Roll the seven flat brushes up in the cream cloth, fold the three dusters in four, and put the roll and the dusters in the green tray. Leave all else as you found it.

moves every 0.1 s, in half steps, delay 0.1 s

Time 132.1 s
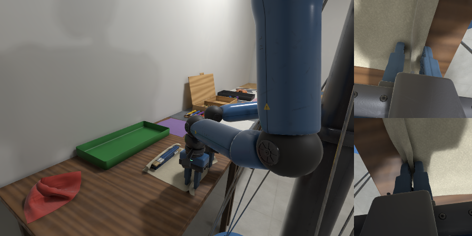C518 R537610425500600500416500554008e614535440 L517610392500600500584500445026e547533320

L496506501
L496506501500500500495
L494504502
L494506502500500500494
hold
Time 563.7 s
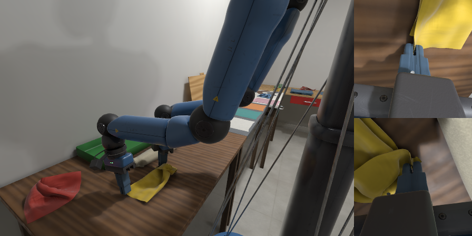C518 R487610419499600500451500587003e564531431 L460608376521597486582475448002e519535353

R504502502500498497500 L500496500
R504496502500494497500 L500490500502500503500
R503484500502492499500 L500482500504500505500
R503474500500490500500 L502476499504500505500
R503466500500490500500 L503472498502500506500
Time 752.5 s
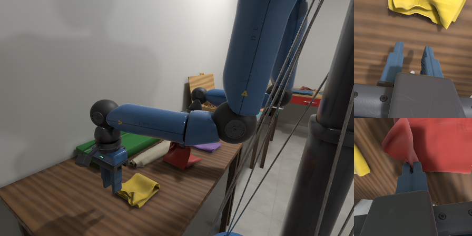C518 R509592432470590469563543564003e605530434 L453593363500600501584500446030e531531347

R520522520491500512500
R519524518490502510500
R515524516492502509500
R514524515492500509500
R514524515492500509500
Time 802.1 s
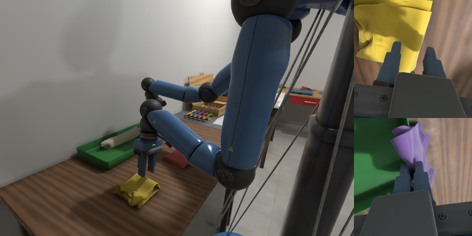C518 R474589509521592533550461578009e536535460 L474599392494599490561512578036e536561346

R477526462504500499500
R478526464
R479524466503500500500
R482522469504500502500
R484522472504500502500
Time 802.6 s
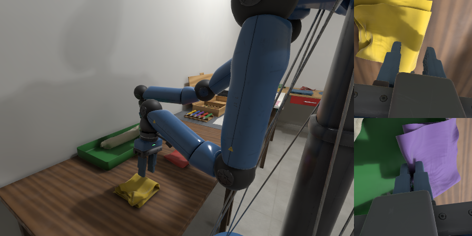C518 R467596499522591536550458576009e531532455 L474599392494599490561512578036e536561346

R485520476502500503500
R486518478502500503500
R488518481
R491518484501500502500
R492516486
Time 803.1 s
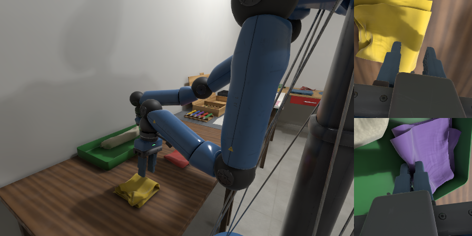C518 R463602492520590539550457575009e527529452 L474599392494599490561512578036e536561346

R493516488501500502500
R493514490
R494510492
R496506495500500503500
hold
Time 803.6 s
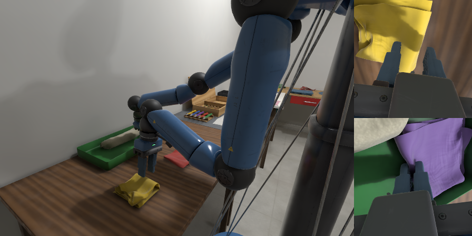C518 R461606489519590540551456574009e523524451 L474599392494599490561512578036e536561346

R502500499500500500500
hold
hold
R497500500500498500500
R496500501501494502500
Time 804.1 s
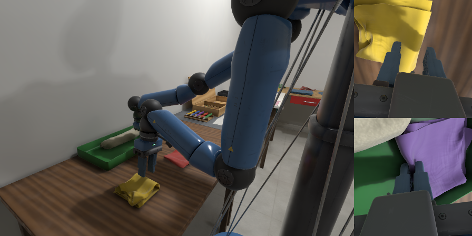C518 R461607489518590540551457574009e523524451 L474599392494599490561512578036e536561346

R494500499503492500500
R494500499503490500500
R492498499501490502500
R493500498501492502500
R494500499503492500500
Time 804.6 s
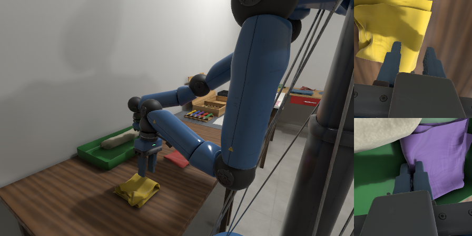C518 R459607488514589542545456578009e525527449 L474599392494599490561512578036e536561346

R496500501503492500500
R497500500501496502500
hold
hold
hold
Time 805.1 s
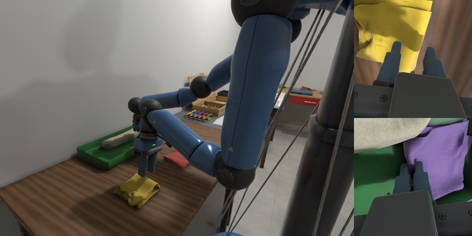C518 R458607488512589544542455579009e526528449 L474599392494599490561512578036e536561346

R500498497500500500510
R499496496498500501516
R498496494500500503500
R497494492500500503513
R496494491500500503500
R497496492
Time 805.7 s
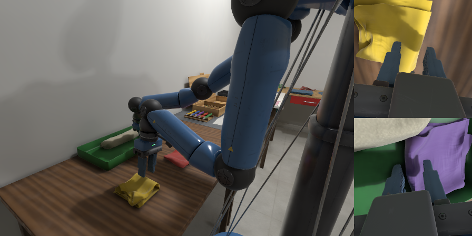C518 R458606487510589544543456579032e527530448 L474599392494599490561512578036e536561346

R498498494
R496498495
R494498489500500503500
R491496484496500505500
R489496478496502505500
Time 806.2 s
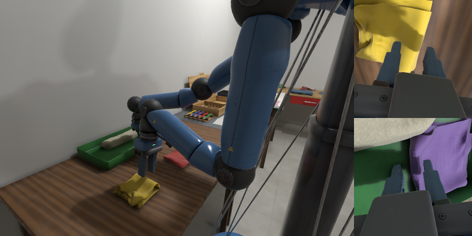C518 R457606485509590544544457579032e527530447 L474599392494599490561512578036e536561346

R489494476496502505500
R492494479495502506500
R495492484495502506500
R499482488492502509500
R502474493490502510500
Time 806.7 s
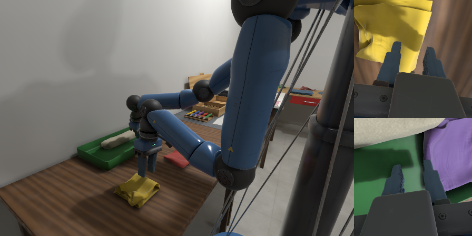C518 R454603479504592539548464580032e530533445 L474599392494599490561512578036e536561346

R508464497488504511500
R509458498488504511500
R506464498490504510500
R503474498492502509500
R502486499
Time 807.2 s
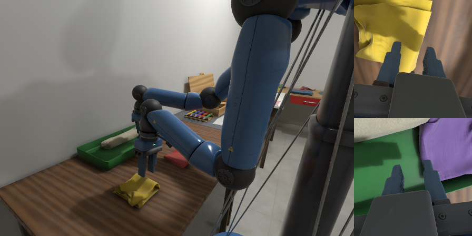C518 R456594478495595529553478582032e537540447 L474599392494599490561512578036e536561346

R500496500498500501500
R500500500
hold
R501498502
R508492507500502503500
R514484515498502504500
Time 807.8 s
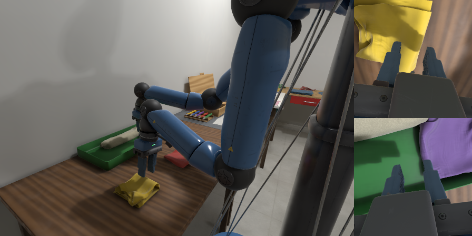C518 R456593478494596528554480582032e539541447 L474599392494599490561512578036e536561346

R524474525496502505500
R532468533496502508500 L500500500498500501500
R539470539498502507500
R541474542496500505500
R544482542496500505500
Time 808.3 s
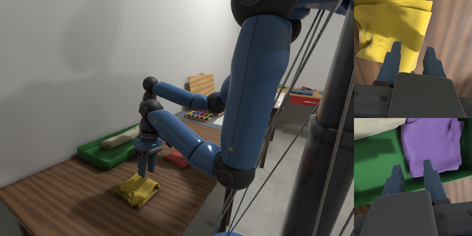C518 R464585486488596525556485581032e547546450 L474599392493599489561513578036e536561346

R547488547496500505500
R555492554495498504500 L502504499
R563492561495498504500 L502508499
R568492564496498505500 L500514500
R571494565496498505500 L498518501
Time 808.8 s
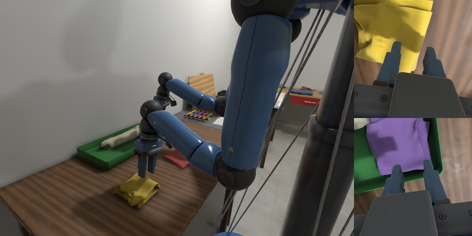C518 R479582501483596521556492583032e558551455 L474601391493599489561513578036e536561346

R569494563495498504500 L500522500
R564494559495500504500 L500526500
R557496553496500505500 L500524500
R548496544498498504500 L500520500
R534496532497498502500 L500516500
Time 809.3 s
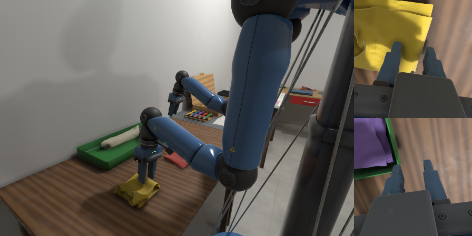C518 R495581516478596517555498584032e566553459 L474607392493599489561513578036e537561345

R520498520 L500510500
R510500510498500501500 L500504500
hold
L500500500
hold
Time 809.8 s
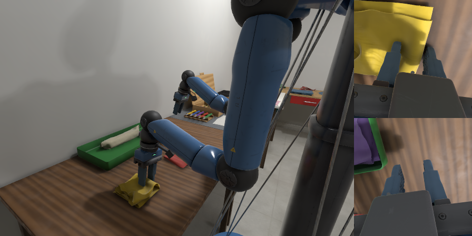C518 R501581521477596515554500584032e569554461 L474609392493599489561513578036e537561345

hold
R500498500 L500502500
L499506498
L499506498
hold
hold
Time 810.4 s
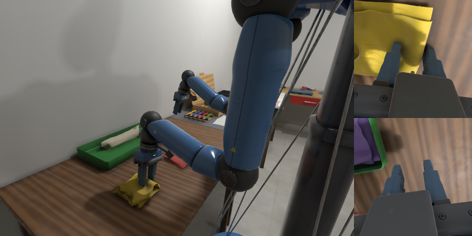C518 R501581521477596515554500584032e568554461 L474610392493599490561512578036e537561345

L499504498500500500493
L498504497
L496504495498500501486
L495504494
L494504492497498500479
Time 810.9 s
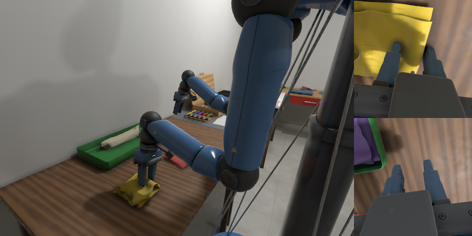C518 R501581521477596515554500584032e568554461 L474610392493599490561512578035e537561345

L494502492
L494502492500500500493
L495502494
L498504494
L497504492
